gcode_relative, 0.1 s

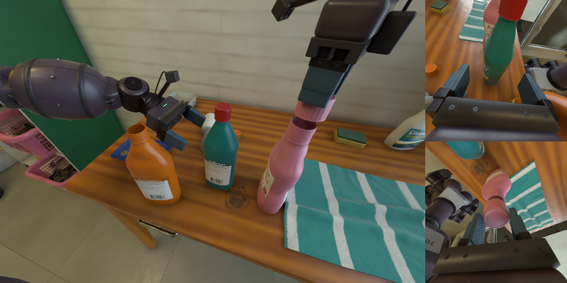R 588 -60 326, 0 -1 -100, 90 -43 0, 48. L 602 177 174, -7 -91 -42, -100 7 1, 94. Camera 319 26 428, 70 23 -68, 31 -95 0

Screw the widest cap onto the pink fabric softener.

T1 G91 G1 X0.4 Y0.3 Z-3.4 A0.0 B0.0 C0.0 S38.9
